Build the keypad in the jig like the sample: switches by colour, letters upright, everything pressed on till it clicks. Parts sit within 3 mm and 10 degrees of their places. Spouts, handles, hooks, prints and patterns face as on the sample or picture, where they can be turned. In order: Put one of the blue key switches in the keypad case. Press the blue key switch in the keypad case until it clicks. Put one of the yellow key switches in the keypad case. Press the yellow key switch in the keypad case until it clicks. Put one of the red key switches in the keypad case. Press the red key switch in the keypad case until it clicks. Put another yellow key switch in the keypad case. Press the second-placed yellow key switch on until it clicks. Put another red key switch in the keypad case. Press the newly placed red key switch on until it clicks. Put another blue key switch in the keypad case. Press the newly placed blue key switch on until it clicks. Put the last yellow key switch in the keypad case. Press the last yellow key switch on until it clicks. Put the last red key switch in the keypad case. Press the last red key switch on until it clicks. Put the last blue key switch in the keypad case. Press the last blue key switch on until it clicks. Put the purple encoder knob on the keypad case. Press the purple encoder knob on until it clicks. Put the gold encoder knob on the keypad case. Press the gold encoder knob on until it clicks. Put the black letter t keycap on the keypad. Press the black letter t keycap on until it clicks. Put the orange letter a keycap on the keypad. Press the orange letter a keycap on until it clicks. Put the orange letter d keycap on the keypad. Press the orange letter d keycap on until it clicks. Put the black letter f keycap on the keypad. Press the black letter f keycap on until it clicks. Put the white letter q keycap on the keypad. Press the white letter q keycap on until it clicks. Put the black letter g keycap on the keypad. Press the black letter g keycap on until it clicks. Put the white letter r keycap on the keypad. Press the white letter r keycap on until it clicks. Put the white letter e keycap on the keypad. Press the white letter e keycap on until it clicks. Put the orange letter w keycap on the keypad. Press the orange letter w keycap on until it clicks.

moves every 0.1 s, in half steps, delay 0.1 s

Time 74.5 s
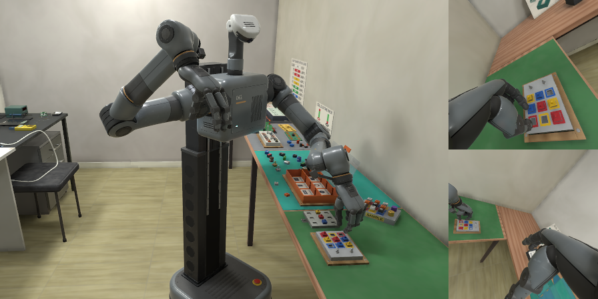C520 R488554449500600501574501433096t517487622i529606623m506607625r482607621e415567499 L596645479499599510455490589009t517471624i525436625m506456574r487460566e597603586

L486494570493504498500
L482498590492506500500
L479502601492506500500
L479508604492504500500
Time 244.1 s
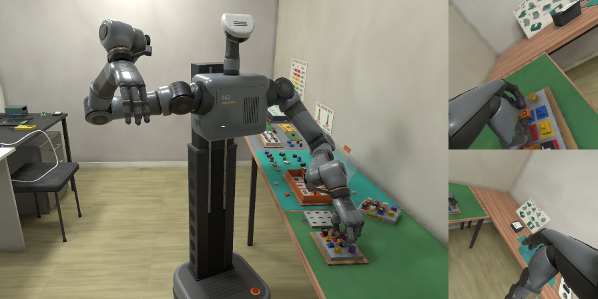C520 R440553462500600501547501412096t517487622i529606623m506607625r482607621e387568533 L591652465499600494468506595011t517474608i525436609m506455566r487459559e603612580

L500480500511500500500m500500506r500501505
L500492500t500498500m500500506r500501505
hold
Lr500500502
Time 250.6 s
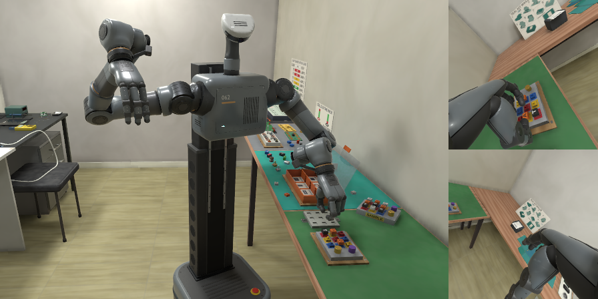C520 R440553462500600501547501412096t517487622i529606623m506607625r482607621e387567533 L582640484500600499469501595014t517475608i526433609m506456575r487460567e607612591

R500498503 L500498506 B475499540
R501496507 B465498555
L501496510497500500500 B459498563
R500498506 B455497567
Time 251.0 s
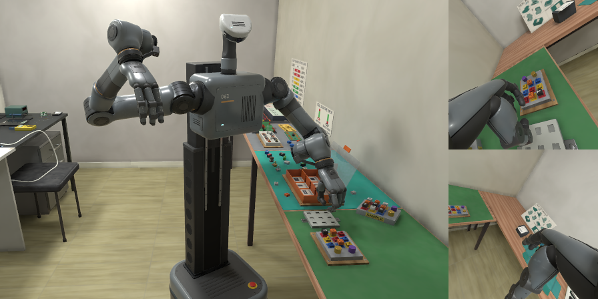C520 R449554464500600501556501417096t517487622i529606623m506607625r482607621e389567530 L588641502501600499459501591014t517475608i526433609m506456575r487460567e601612611

B454497569
B456497567
B460498560
B467498550
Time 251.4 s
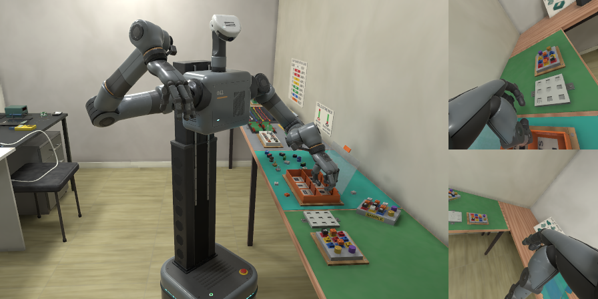C520 R468553475500600501574501433096t517487622i529606623m506607625r482607621e395567524 L594640544501600498439502580014t517475608i526433609m506456575r487460567e579612657

B475499537
R502502496 L502502496 B485499522
hold
R500504494 L502502493
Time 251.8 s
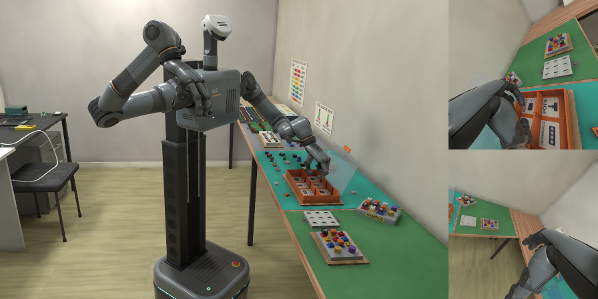C520 R474553481500600500580500440096t517487622i529606623m506607625r482607621e397567522 L594640561501600498432502573014t517475608i526433609m506456575r487460567e571612669

hold
hold
hold
hold
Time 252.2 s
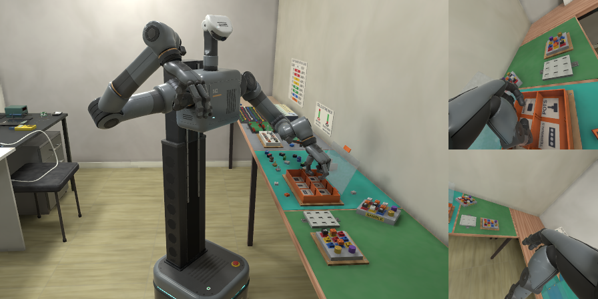C520 R474554480500600501580501440096t517487622i529606623m506607625r482607621e397568523 L594641560501600498432502573014t517475608i526433609m506456575r487460567e571612668

hold
hold
L500500508
L500500524500498500500
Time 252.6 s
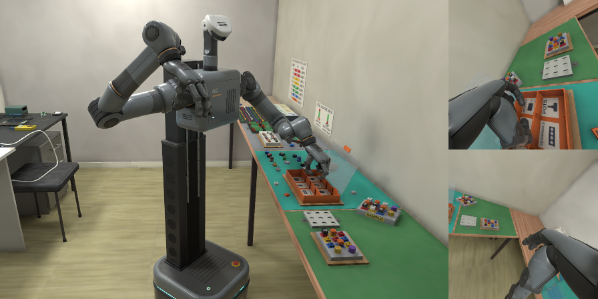C520 R474554480500600501580501440096t517487622i529606623m506607625r482607621e397568523 L594640560501600498432502573014t517475608i526433609m506456575r487460567e571612668

L499502547500494500500
L501504567500492500500
L503508584500492500500
L502510593500492500500
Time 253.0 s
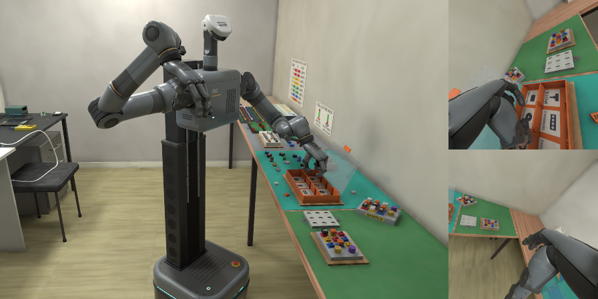C520 R474554480500600501580501440096t517487622i529606623m506607625r482607621e397568523 L594641570501600498429502571014t517475608i526433609m506456575r487460567e568612677

L499512593500490500500
L500514589501490499500
R497500500 L501516584503492500500e465466578
L501518581501492501500e464460573
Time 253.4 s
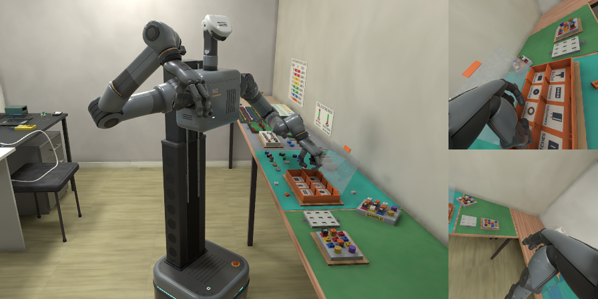C520 R474553480500600501580501440096t517487622i529606623m506607625r482607621e397568523 L595644592502600498424502565014t517475608i526433609m506456575r487460567e558605701

R500500500 L501518575500492500500
L501520575500492500500
L500520571500494500500
L501518567501494499500
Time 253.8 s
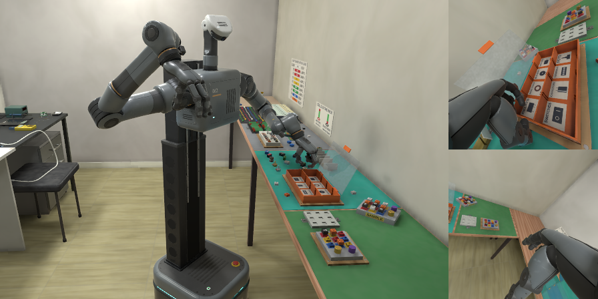C520 R474554480500600501580501440096t517487622i529606623m506607625r482607621e397568523 L595648607501600498421502561014t517475608i526433609m506456575r487460567e551599711

L500518559503494500500
L500518554501494501500
L501520540500496500500
L500522527
